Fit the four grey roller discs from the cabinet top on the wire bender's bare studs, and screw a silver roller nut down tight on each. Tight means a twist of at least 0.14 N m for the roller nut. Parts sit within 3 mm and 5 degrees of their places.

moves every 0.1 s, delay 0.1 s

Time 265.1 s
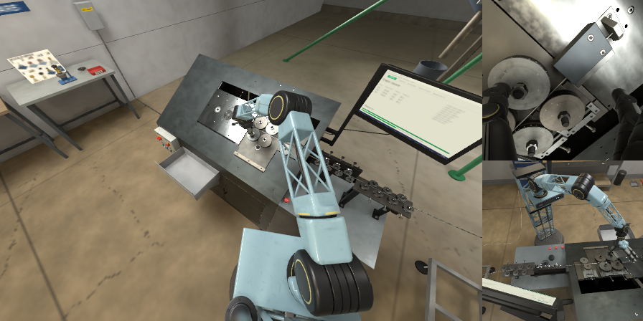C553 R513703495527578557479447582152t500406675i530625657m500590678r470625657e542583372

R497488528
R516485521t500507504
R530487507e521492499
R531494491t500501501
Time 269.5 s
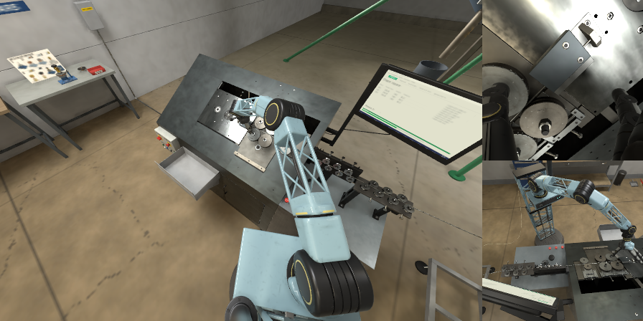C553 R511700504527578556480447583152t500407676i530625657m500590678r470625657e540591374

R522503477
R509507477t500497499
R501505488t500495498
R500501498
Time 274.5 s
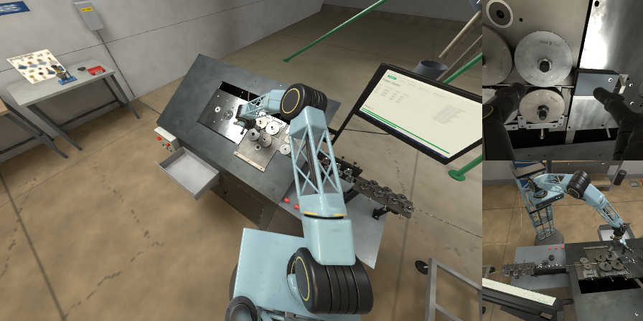C553 R515701486520583553411493545104t500431676i530625657m500558678r470625657e552577370

R501502496490475487500t500509500m500489500e514505502
R502502496490476487500t500509500m500488500e512506502
R501501496491475486500t500509500m500488500
R501501496491475486500t500509500m500488500
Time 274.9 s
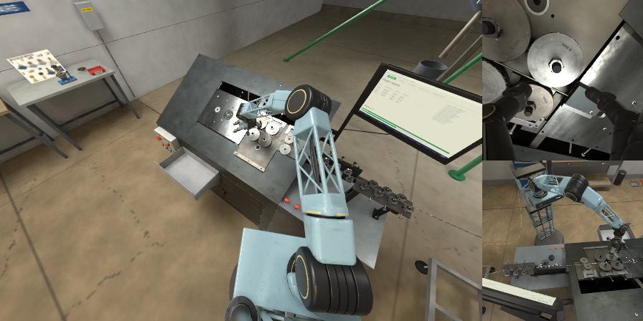C553 R515702484518586548402517507080t500441677i530625657m500544678r470625657e556579371

R501502496491475486500t500509500m500489500
R500502496491475486500t500509499m500494499
R501502495490476486500t500510499m500494499
R501502495490476486500t500511500m500495500e504507502
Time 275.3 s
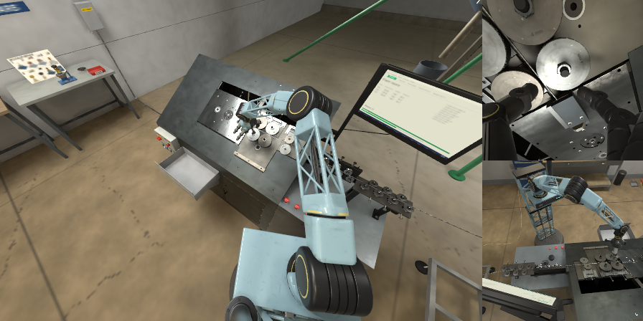C553 R516703483520588543413536467059t500451676i530625657m500533678r470625657e558580372

R501502496491475486500t500511500e503507502
R501501496491475486500t500512500e500505502
R500501496491476486500t500501500m500498500e499505502
R500502496491476486500t500505499i500497502m500491498r500498501
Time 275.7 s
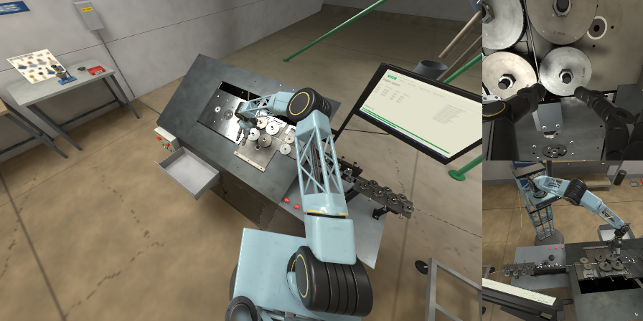C553 R516704480523589539441545433042t500463676i530625657m500529678r470625657e559583372

R501503495490475486500t500502500i500501500m500501500r500500499
R501502495490475486500t500505500i500501499m500502500r500501499
R500502495491475486500t500505500
R500502496492477487500t500504499i500499501m500495499r500499501
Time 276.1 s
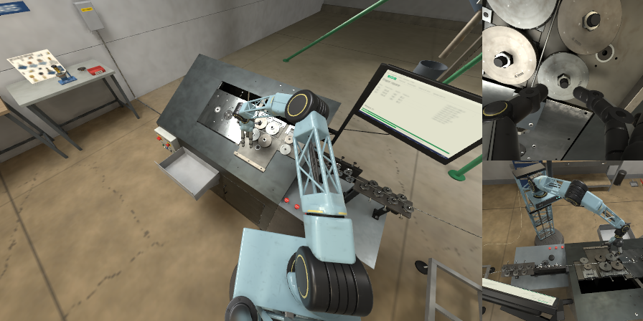C553 R517705478528589537481542411038t500466676i530624657m500527678r470625657e558585373

R501503498495486492500t500507498i500494505m500487496r500493506
R502504501t500501500i500501500m500501500r500500501
R503505503m500506502r500502498
R502506503
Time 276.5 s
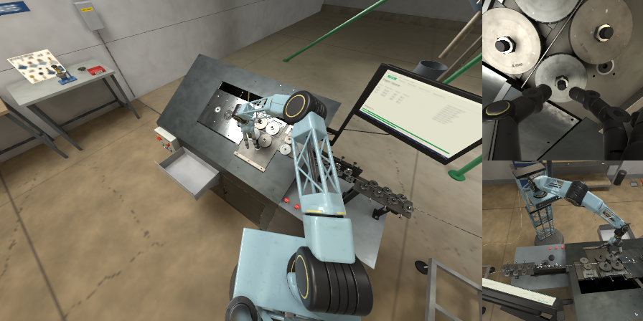C553 R517707478530588536501538407029t500470675i530623658m500522676r470622659e557586374

Rm500504501e502506502
R501501500
hold
hold
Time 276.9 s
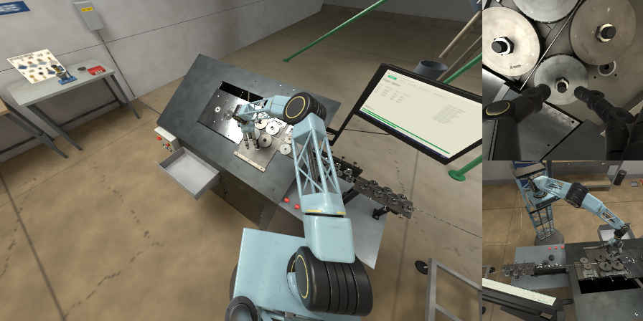C553 R518708479530588536501538408036t500469676i530625656m500528678r470624657e557588374

R502504502504509504500
R504508504507516508500
R505510504505512506500
R504508503
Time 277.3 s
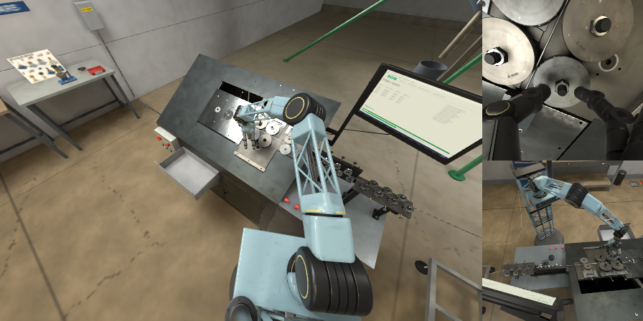C553 R519710480529588537485543411036t500469676i530625656m500529678r470624657e557588374

R502505502
R501503502
hold
hold
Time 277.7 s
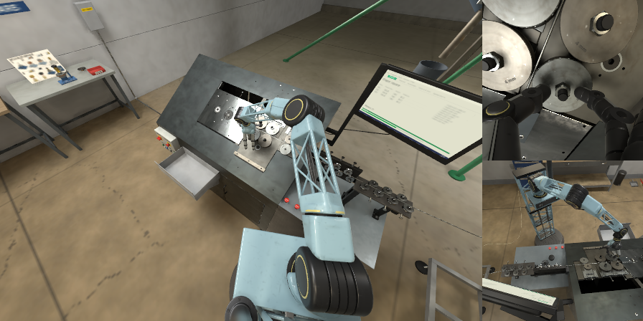C553 R520712481529588538483543412036t500470675i530625656m500529678r470624657e557590375

R500500500t500501501m500498500
R499499499t500504501m500494500
Rt500508500m500491500
Rt500510500m500489500
Rt500506500m500495500
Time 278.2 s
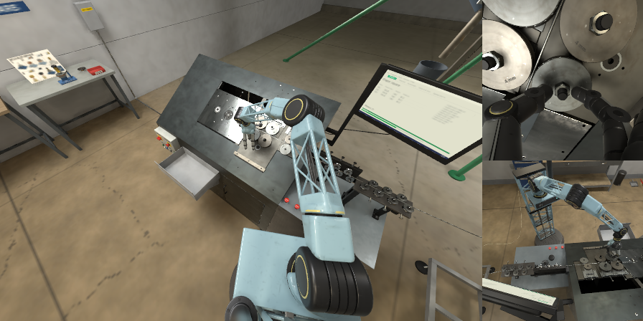C553 R520712481529588538483543411024t500474676i530625656m500522678r470624657e557590375

R501500500t500501500m500499500
Rt500507497i500497503m500487495r500497503
Rt500515494i500493506m500475489r500494505
R501502501t500521491i500493506m500468484r500493506
R502503501501503501500i500492506r500492506
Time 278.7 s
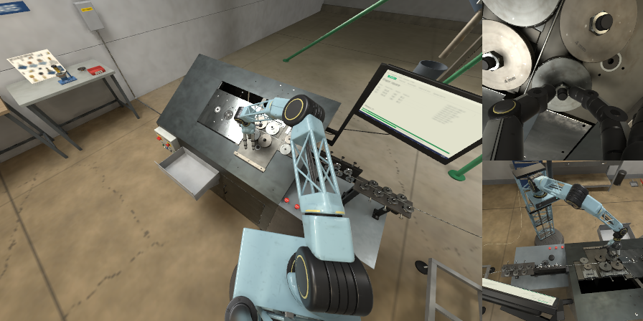C553 R520712481529588537483543411018t500478676i530622659m500519678r470622659e557590375

R501503501506516508500i500492506m500468485r500492506e486492498
R501503501511531515500i500492506r500492506e468481494
R501503501513538518500i500492505r500492505e459480492
R501503501513539518500i500492505r500492505e454482490
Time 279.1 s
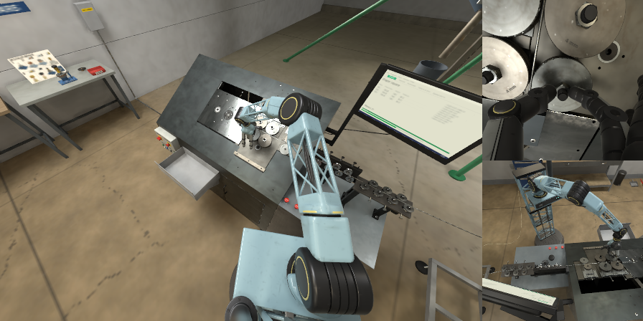C553 R519713481528588538458547422017t500478675i530613667m500519678r470613666e550586374

R501502501513539518500i500492505r500492505e458487490
R501502501514538518500i500492505r500492505
R502502501513537517500i500493504r500492504
R502502502510531514500
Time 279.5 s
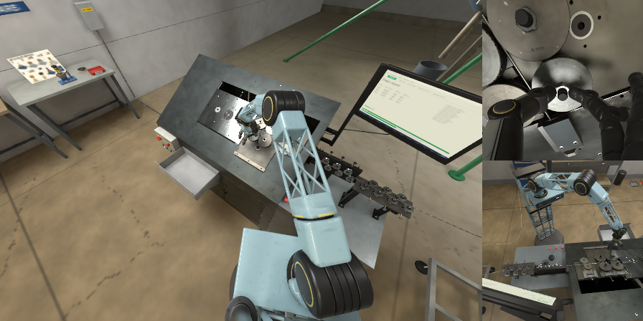C553 R520713481526588540413540470017t500478675i530603673m500519678r470603673e534579370

R502502502508522511500r500495502
R502502501505512506500
hold
R501502501500502501500
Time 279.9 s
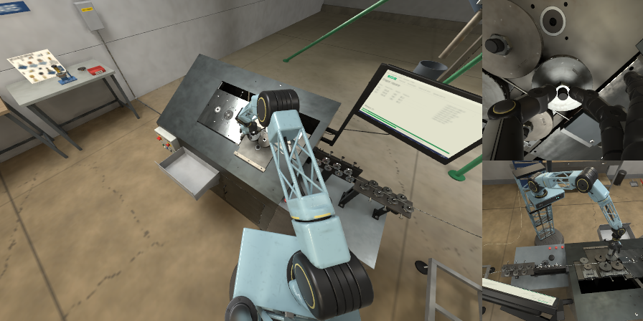C553 R520713481526587541404527505018t500478675i530599675m500520678r470596675e530578368

hold
hold
R501501500t500515494i500499500m500475489
R500499499t500505498m500491497
R500498499t500499500i500501500m500500501
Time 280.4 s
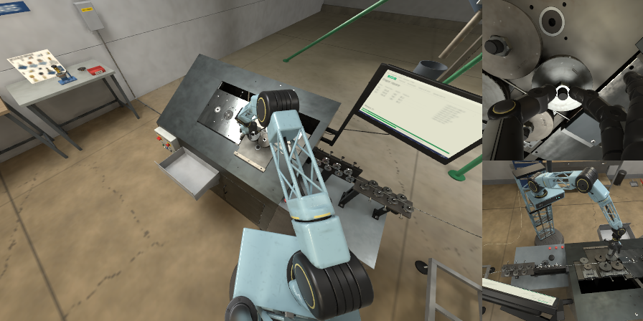C553 R520713481526587541404526506018t500478675i530598675m500520678r470596676e530578368

R500498499i500501500m500501500
R500497499t500499500
R499496499t500499500m500500499
R497492497t500497500m500501499
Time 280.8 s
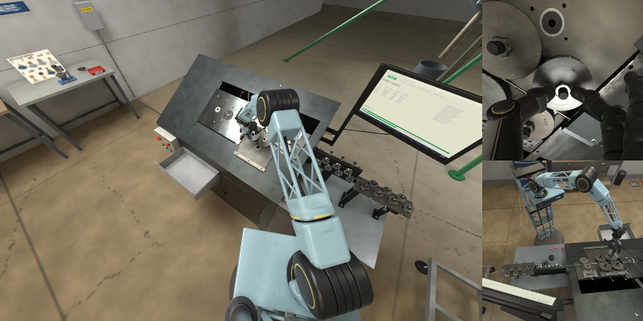C553 R520712481526587541404526506022t500477675i530599675m500523679r470596676e530577368

R495487494t500493500i500508495m500507499r500510495
R494482491i500514491r500517491
R494481490i500519487m500505500r500517490
R496487494i500516489r500516489
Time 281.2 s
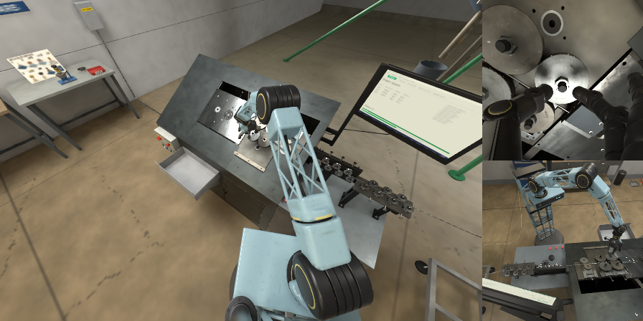C553 R518707478526587541404526507032t500472675i530606671m500527678r470604672e529572365

Ri500512491r500513490
Rr500510492
Ri500503497
R499497499t500497500m500502500
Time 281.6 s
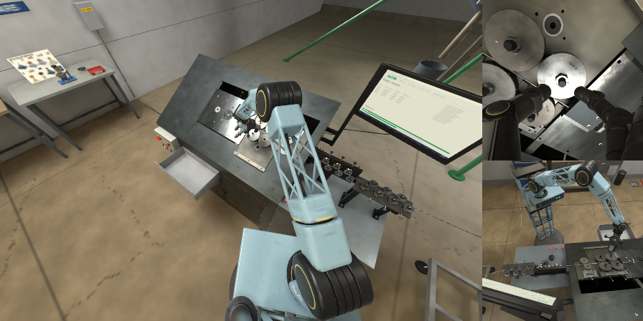C553 R517704477526587541404526507036t500470675i530623659m500529678r470622659e529570364

R496488493501500501500t500494500i500502498m500506500
R493478486502499502500t500491500i500504496m500509500
R490473477506497505500t500489500m500511500
R489475472510497509500t500488500m500511500
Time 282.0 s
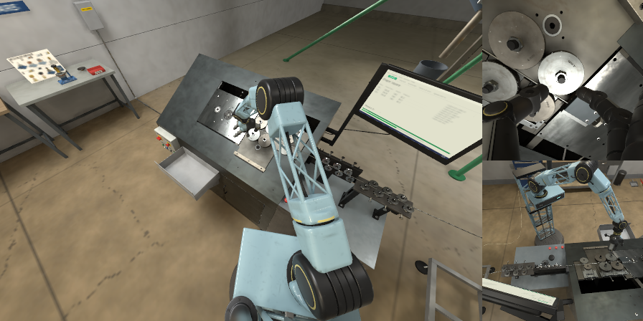C553 R515699474525587542403524506046t500465675i530622660m500534678r470624658e528564360

R491484476509497509500t500488500m500511500
R494491484506498506500t500487500m500511500
R497496489505498505500t500487500m500512500e484488485
R496496489505498505500t500487500m500512500e476492484
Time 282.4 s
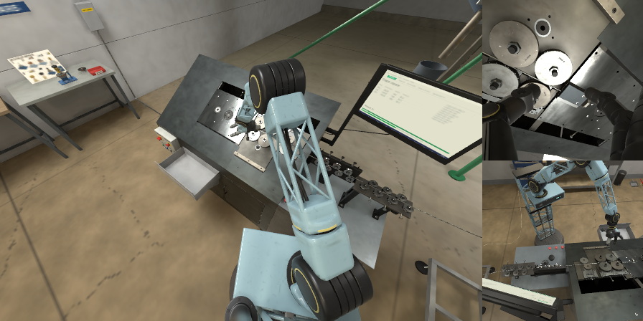C553 R511691465512583554401512504072t500451676i530622659m500547678r470624657e521550349

R496495487505498505500t500488500m500512500
R496496488504498504500t500488500m500511500
R497497490504499503500t500488500m500511500
R498497492504499503500t500487500m500511500
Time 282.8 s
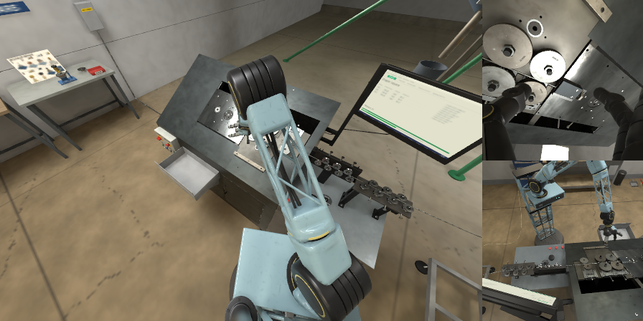C553 R509689460504580560400504502101t500437676i530622659m500562678r470624657e507548341

R496495492504499504500t500488500m500512500e463509482
R497495491504499503500t500488500m500512500e471508485
R498496492505499503500t500488500m500511500e473508485
R496495489506498505500t500489500m500511499e469512483
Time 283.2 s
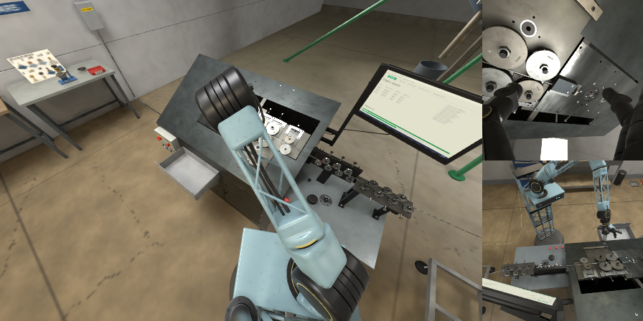C553 R508687456499577564400498500130t500423676i530622659m500576678r470624657e491551333

R494494484508497506500t500489500m500510499e466514481
R494494483508498506500t500494501m500507500e470513482
R496494487507498506500e477511486
R498497493505499504500t500497500e486508493
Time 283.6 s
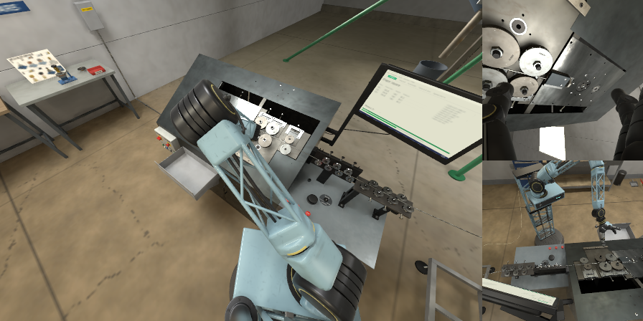C553 R505684450490569571401489496152t500410676i530622659m500590677r470624657e479555326

Re494504497
R500501499
hold
hold
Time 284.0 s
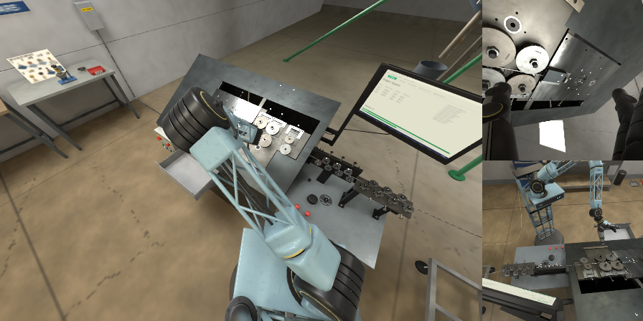C553 R505683448487566574401486495152t500407676i530622659m500591678r470624657e476557323

hold
hold
hold
hold
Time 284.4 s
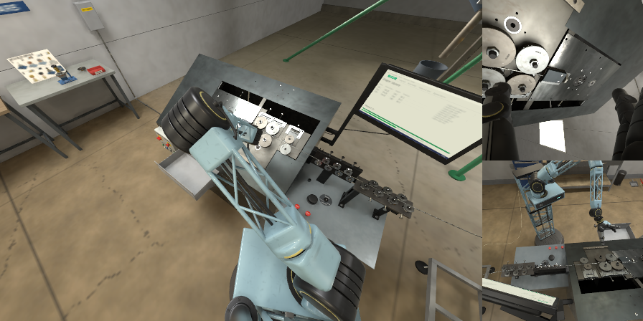C553 R505684448487566574401486495152t500407676i530622659m500591678r470624657e476557323

hold
hold
hold
hold
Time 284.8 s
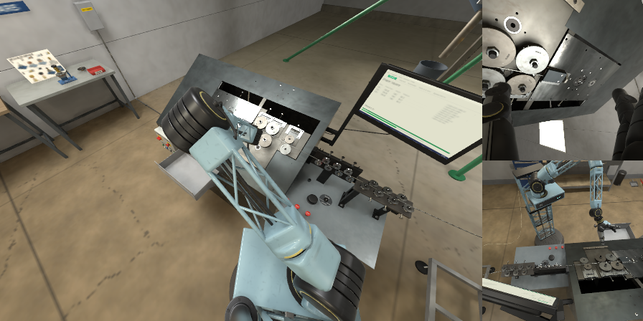C553 R505684448487566574401486495152t500407676i530622659m500591678r470624657e476557323

done
